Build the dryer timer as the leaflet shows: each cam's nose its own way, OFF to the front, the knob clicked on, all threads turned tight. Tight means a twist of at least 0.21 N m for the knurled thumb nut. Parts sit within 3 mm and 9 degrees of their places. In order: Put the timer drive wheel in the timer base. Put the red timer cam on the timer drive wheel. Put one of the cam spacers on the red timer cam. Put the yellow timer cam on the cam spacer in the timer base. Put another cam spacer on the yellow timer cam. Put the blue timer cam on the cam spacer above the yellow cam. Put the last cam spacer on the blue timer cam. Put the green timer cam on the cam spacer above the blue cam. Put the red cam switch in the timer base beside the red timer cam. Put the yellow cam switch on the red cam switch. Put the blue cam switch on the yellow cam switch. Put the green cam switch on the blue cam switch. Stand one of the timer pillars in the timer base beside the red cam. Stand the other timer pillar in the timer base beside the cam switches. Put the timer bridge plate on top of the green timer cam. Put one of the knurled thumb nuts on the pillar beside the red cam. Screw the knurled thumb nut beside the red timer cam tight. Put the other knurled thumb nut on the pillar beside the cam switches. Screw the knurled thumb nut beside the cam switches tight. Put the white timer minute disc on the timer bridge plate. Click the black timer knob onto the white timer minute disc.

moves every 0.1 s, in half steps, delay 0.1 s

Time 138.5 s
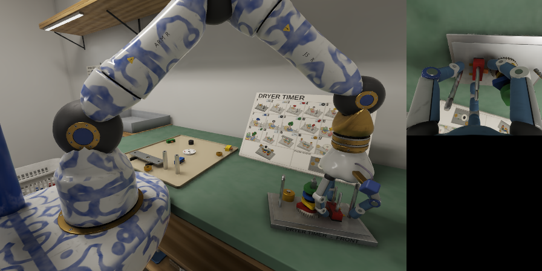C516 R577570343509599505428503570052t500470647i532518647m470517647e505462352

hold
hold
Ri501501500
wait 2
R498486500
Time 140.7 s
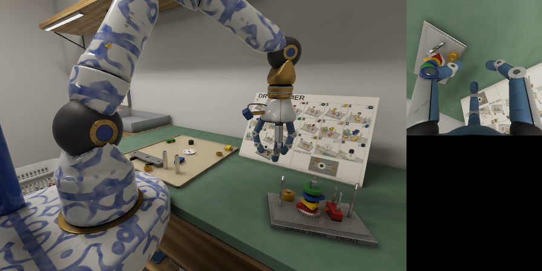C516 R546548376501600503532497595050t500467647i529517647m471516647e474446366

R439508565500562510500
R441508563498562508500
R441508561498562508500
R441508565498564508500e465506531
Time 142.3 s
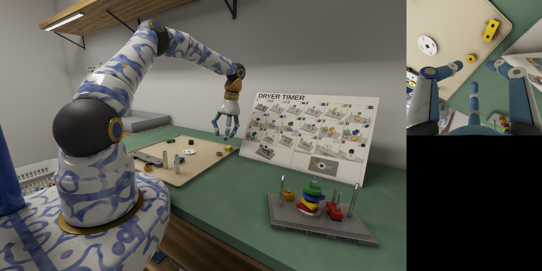C516 R524556442486599499583511445050t500467647i529516647m471516647e463471402

R527520576494544504500
R519532552498530502500
R512540528500518500500
R508532512502508500500
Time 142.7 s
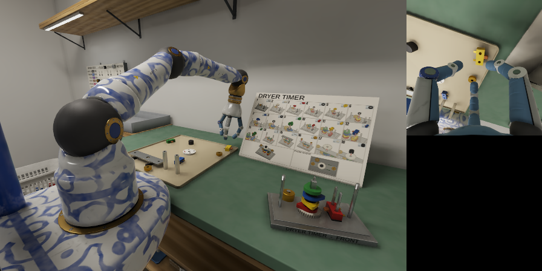C516 R528563457484599498563509423050t500467647i529516647m471516647e474488409

R506520504502504500500
R502510500
R500506498
hold
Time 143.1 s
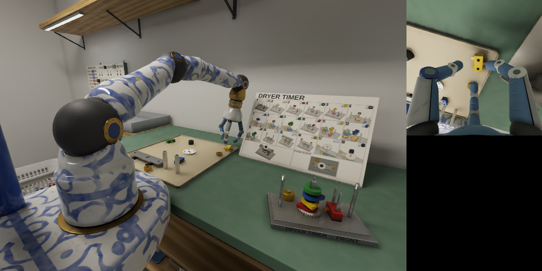C516 R529566457483599499561510421050t500467647i529516647m471516647e475490410

hold
R500498500
hold
R500500500
R498508500
R498518498
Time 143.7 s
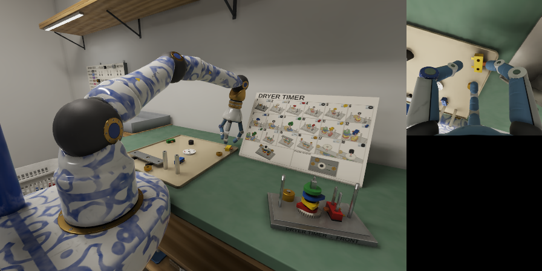C516 R529566457484599500561510422050t500467647i529516647m471516647e475490410

R498524498
R498528500
R498524500
R500518500
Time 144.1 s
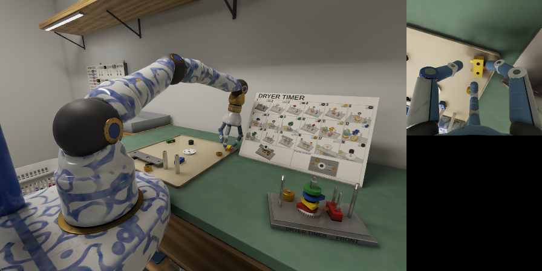C516 R528572457483599499561510422050t500467647i529516647m471516647e475492411

R500510500
R500504500
hold
Rt500506500i496497500m506497500
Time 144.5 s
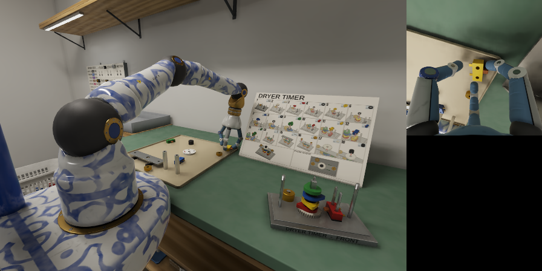C516 R528574457484599499561510422050t500467647i529516647m471516647e475492411

hold
Rt500506500i495497500
Rt500506500i495498500m506497500
Rt500506500i495498500m506497500
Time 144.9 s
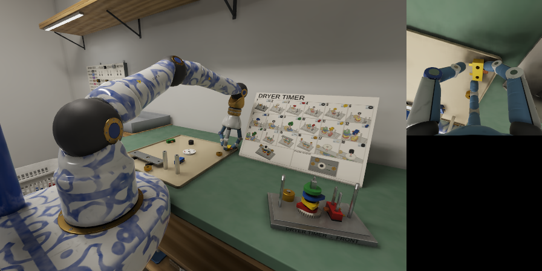C516 R528574457484599500561510422039t500474647i525514647m476514647e475492411

Rt500506500i499500500m501499500
Rt500506500m500500499
Rt500506500
Rt500506500i500500499m501500499
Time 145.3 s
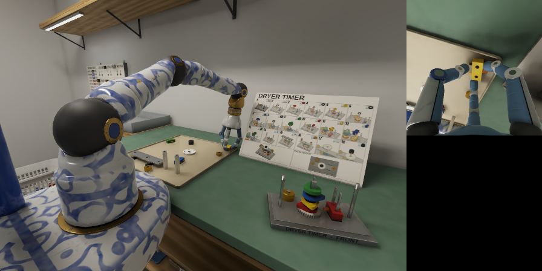C516 R528574457484599500561510422032t500482647i524513647m477513647e475492411

Rt500506499
Rt500506500
Rt500505500
Rt500502499i496498499m505497498
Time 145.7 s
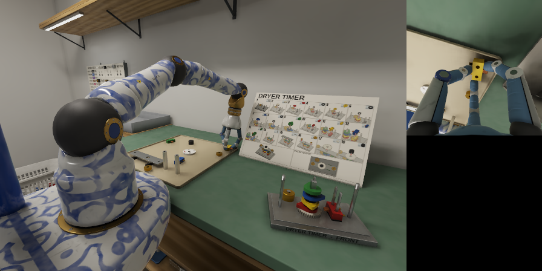C516 R528574457484599500561510422029t500488647i525514647m477513647e475492411

Rt500504497i491495497m509495497
Rt500503497
hold
Rm507497497
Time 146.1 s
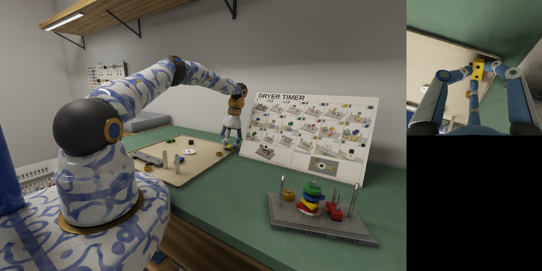C516 R528574457484599500561510422026t500488646i524513646m479511646e475492411

hold
hold
R500486498i493497498m506498498
R500468496
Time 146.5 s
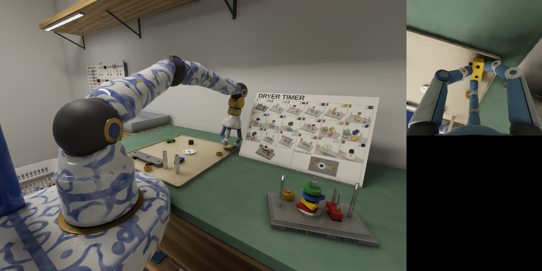C516 R528574457484599499561510422026t500488646i524513646m479511646e475492411

R498446486502492500500
R498430472504482498500t500503499m506499498e478454486
R493438448506466496500i494497498e466440481
R489456428506452496500
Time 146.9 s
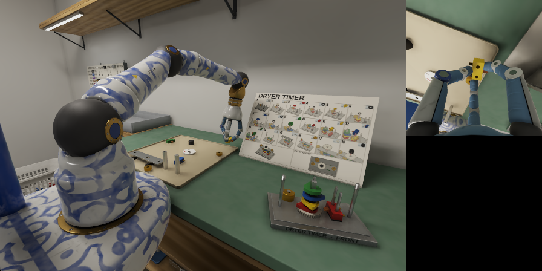C516 R528561453485599500569511428026t500488646i524513647m479512646e472485409

R487472414508444496500
R486484408508440494500
R490488408506438494500
R494488408506436494500
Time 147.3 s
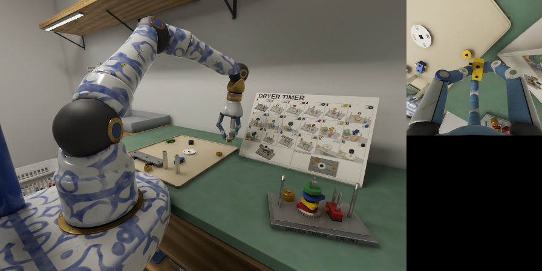C516 R525556431489599502595511470026t500488646i524513647m479512646e463465398

R502488410506436492500
R510488412506434492500e499454450
R521488414504434492500
R529488419504436492500t500502499m504498499
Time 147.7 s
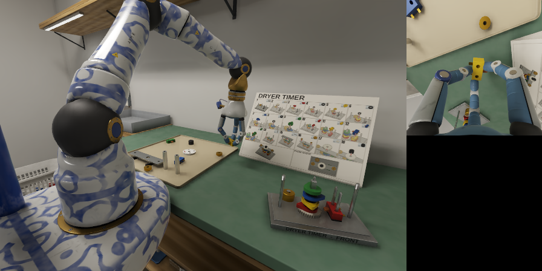C516 R526553414493600503599507514026t500488646i524513647m480512646e462456388

R539488421502434492500
R545488425502434492500
R549488429502436492500
R551488431502436492500
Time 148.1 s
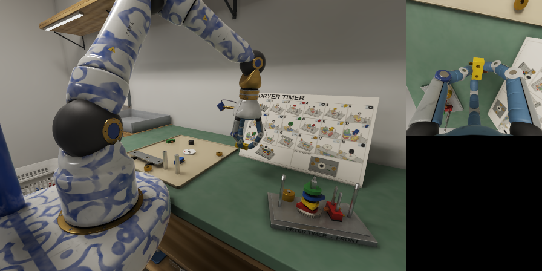C516 R535551398497600503580501559026t500488646i524513647m480512646e467450377

R553488431500434492500
R553486431500434490500
R553488431500434490500
R553488429500436490500
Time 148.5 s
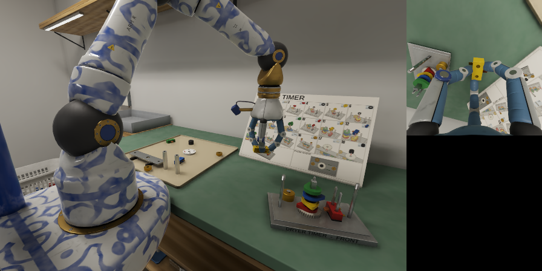C516 R547548382501600504542496591026t500488646i524513647m480512646e474448369

R553488431498436490500e528502476
R553486431498434490500
R553486431496434490500
R553488429496434490500
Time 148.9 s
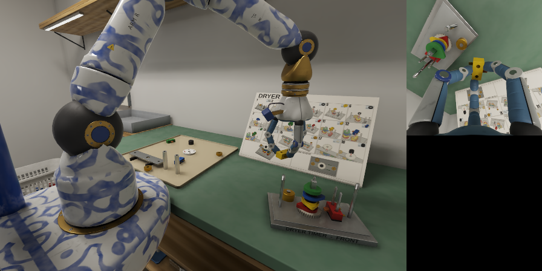C516 R559545367506600505493495600026t500488646i524513647m480512646e481448362

R551488431496436490500
R551488431494436490500t501502499i493498498
R551490435494438488500
R545494441494444490500
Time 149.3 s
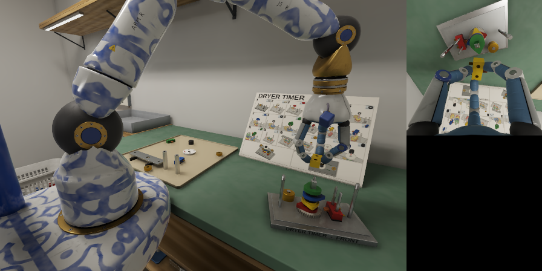C516 R571543352510599506447500585026t500488646i524514647m479512646e488450355

R533512455496460492500
R522528472498474494500
R510528488
R502520496498496500500i495497498m503499499
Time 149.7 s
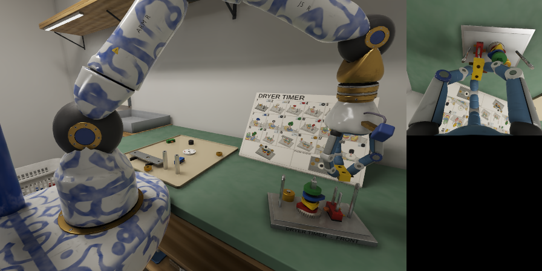C516 R577546343512599507426505567026t500488646i523514647m479512646e494452350

R500512500t500501499
R500506502500500498500
hold
Rm502500499
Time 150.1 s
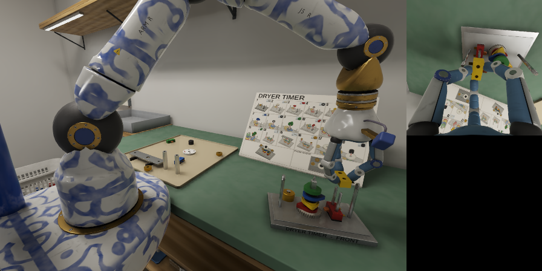C516 R577549343513599506425506566026t500488646i523513646m479512646e495453350

hold
hold
hold
R500504500500500504500
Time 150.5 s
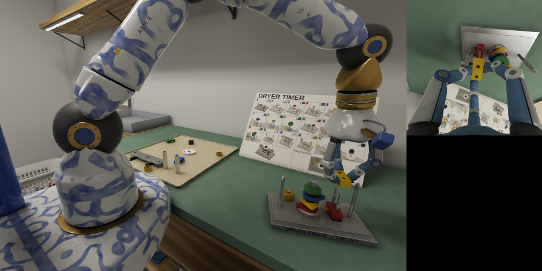C516 R577549343513599506425506566027t500488646i523513646m479512646e495453350

R500508500500500506500
R500512500500498506500
R500512498500498506500
R500510498
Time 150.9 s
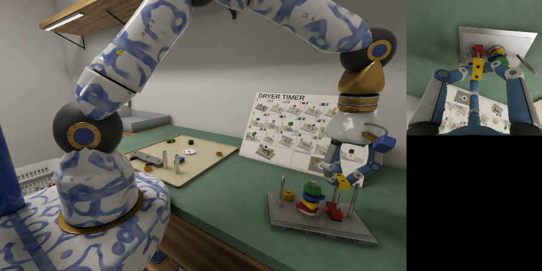C516 R577551343508599506424502565027t500488646i523513646m479512646e498455350

R500510500500500502500
R500512500
R500514500
R500512500
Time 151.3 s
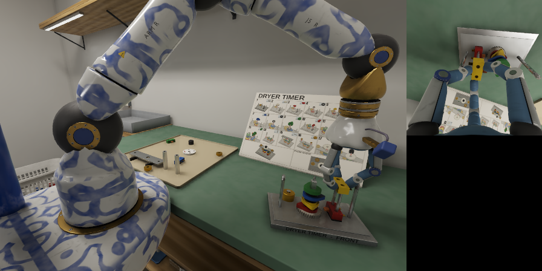C516 R577554343507600506424501565027t500488646i523513646m479512646e500456350

R500508500e504504508
R500506500
hold
hold
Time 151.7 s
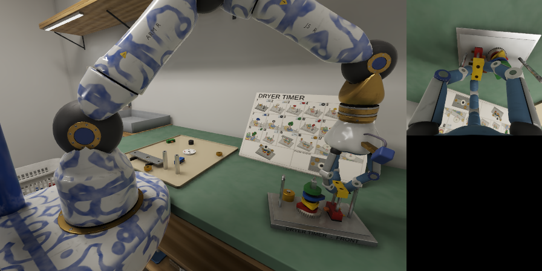C516 R577556343507600506424502565027t500488646i523513646m479512646e500457351

hold
R500510500
R500524500
R500536500
R500542500
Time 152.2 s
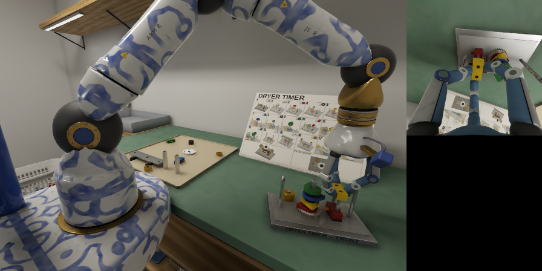C516 R577558343508600506424502565026t500488646i523513646m479512646e501458351

R500534500
R500522500t500501500i497498499
Ri499499500m501500500
R500502500t500499500i501500500m499500500
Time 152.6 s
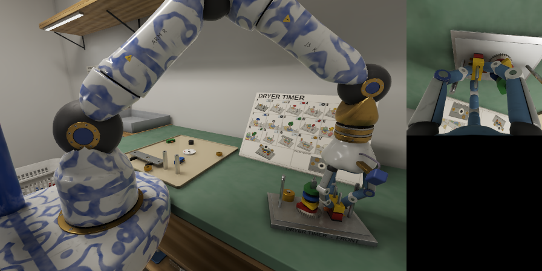C516 R577565343507600506424501565027t500488646i523513646m478512646e504460351

Ri501501500m499501500
Rt500498500i502501500m498501500
Rt500497500i502501500m498502500
Rt500491500i505503500m495503500
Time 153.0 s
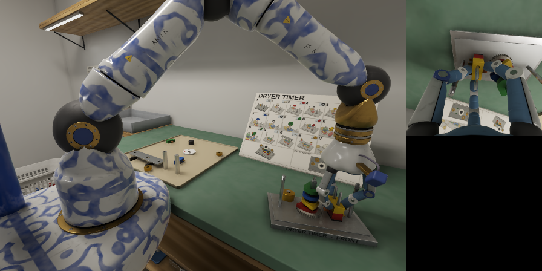C516 R577566343508600506424502565030t500486646i525514647m477513646e504460351

Rt500482500i506504500m494504500
Rt500481500i504503500m496502500
Rt500484500i501501500m499501500
Rt500490500i498499500m502499500
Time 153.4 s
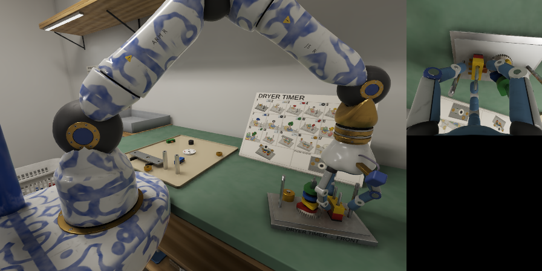C516 R577566343508600506424502565051t500468646i530517647m472516646e504460351

Rt500501500i497498500
Rt500506501i497498500
Rt500507501
hold
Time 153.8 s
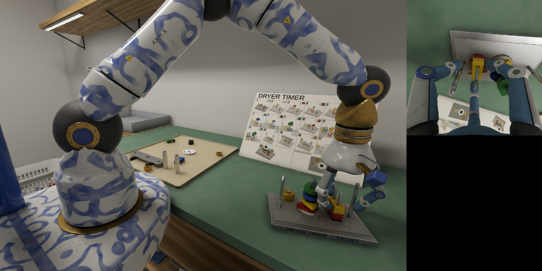C516 R577566343508600506424502565049t500466646i528516647m473515646e504460351

hold
hold
R500486500
R500470500t500501499
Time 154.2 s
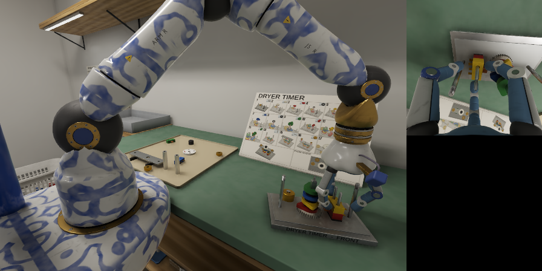C516 R577565343507600506424501565046t500469647i527515647m474515646e504460351

R500444500
R498422502
R488416508
R476428518500502500500t500498500i502501500m498501500
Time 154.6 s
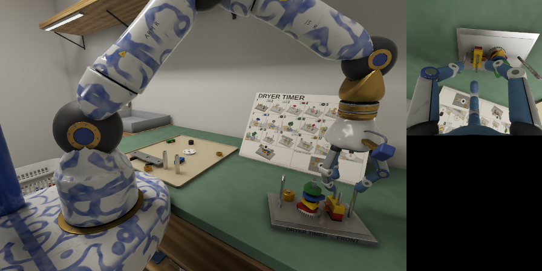C516 R577552343508599506424502565045t500470646i527515647m474515646e499456351

R455458537500504500500t500497500
R433488551498506500500e438466519
R415506563498508500500e430466519
R405516574500508500500
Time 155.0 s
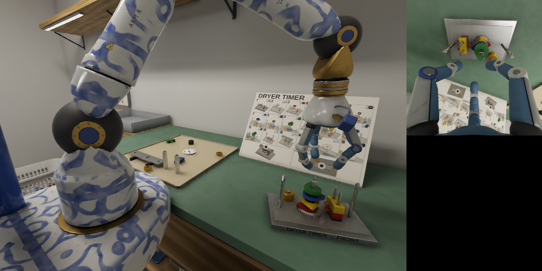C516 R562545355509599505428503569050t500467646i528516647m472516646e483446353

R405518574500508500500
R405520574498508500500
R403520576498508500500
R405518576498506500500
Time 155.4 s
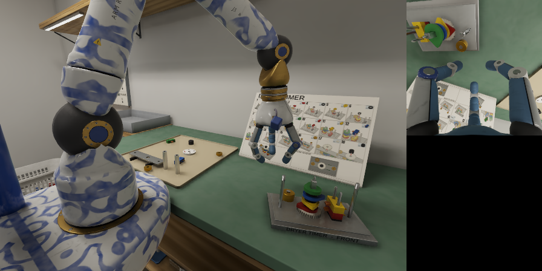C516 R544549369511599503431505573050t500467646i528516647m472516646e472442353

R405518574500508500500
R405518574500508500500
R405518574500508500500
R405518574500508500500
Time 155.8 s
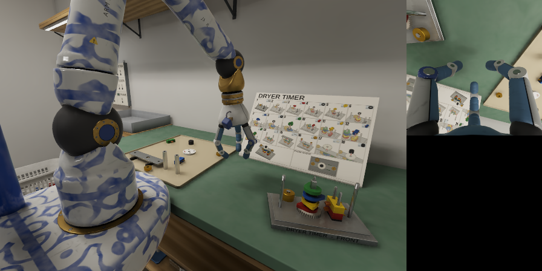C516 R520553387513599502436507577050t500467646i528516647m472516646e460439351

R403520576498508500500
R403518574500508500500
R405518574500508500500
R405518574500508500500
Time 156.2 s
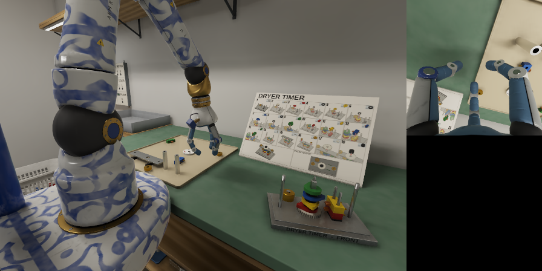C516 R501557402514599500440509580050t500467646i528516647m472516646e456439354

R407518572500508500500
R413518566500508500500e473512544
R435520551500506500500
R455520537500504500500
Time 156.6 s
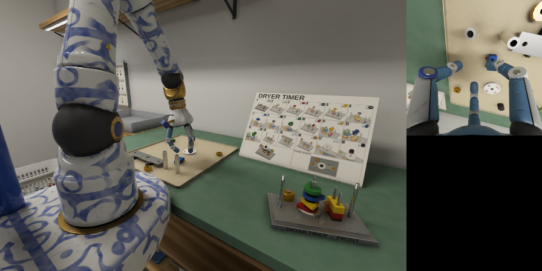C516 R482561416516599498445510583050t500467646i529516647m472516646e451441363

R478518518
R492516506502502502500
R498510502
R500504500
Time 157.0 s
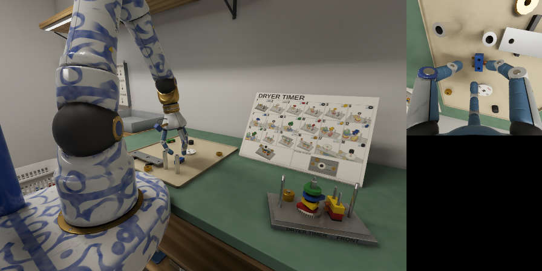C516 R477565420515599498447510584050t500467646i529516647m472516646e449443369

R502502500
hold
hold
hold
R500508500
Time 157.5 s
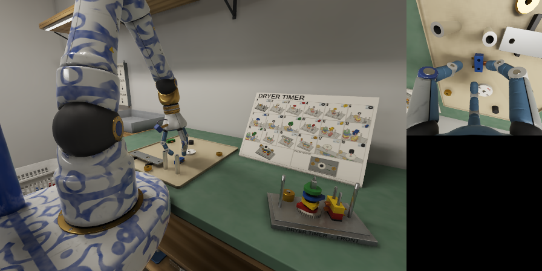C516 R477565420515599498447510584050t500467646i529516647m472516646e449443369

R502518502500498500500
R502528502
R502532502
R502528500
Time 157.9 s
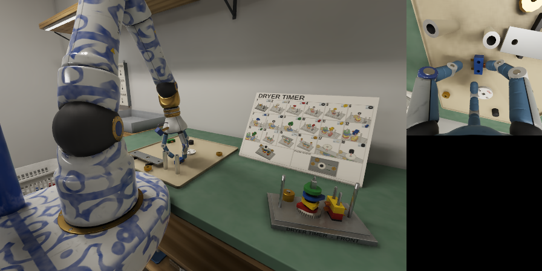C516 R478570420515599498446510584050t500467646i529516647m472516646e450445374

R500520500
R500510500
R500502500
hold
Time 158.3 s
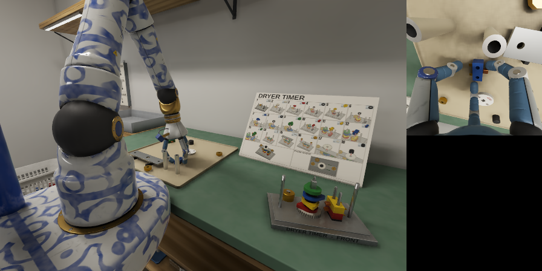C516 R478574420515599498446510584050t500467646i529516647m472516646e450446376

Rt500502500i498499500m502499500
Rt500504500i496498500m504498500
hold
Rt500504500i496498500m504498500
Rt500504500i496497500m504498500
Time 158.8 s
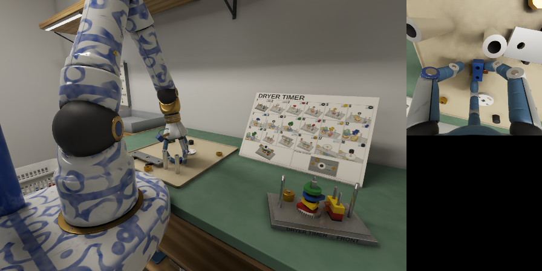C516 R478574420515599498446510584043t500471646i525515647m475514646e450446376

Rt500504500i496497500m504498500
Rt500504501i499500500m501500500
Rt500504501i500501500m499500500
Rt500504500
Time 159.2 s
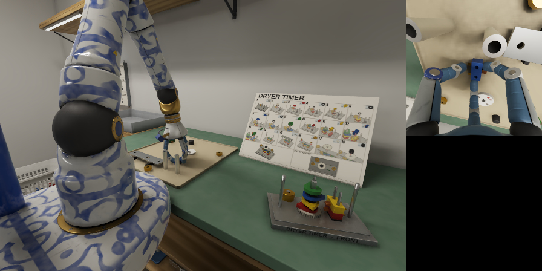C516 R478574420515599498446510584036t500475647i523513647m477513647e450446376

Rt500506500
Rt500506500
Rt500505500
Rt500506500
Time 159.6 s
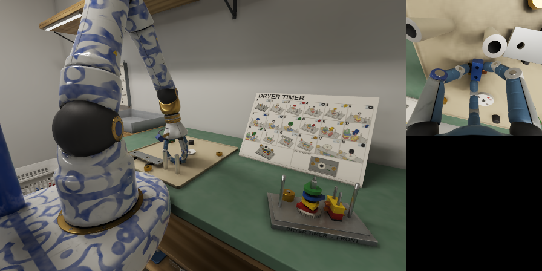C516 R478574420515599498446510584032t500483647i524514647m476513647e450446376

Rt500506500
Rt500505500
Rt500501499i498499499m502500499
Rt500503498i494496498m506497498
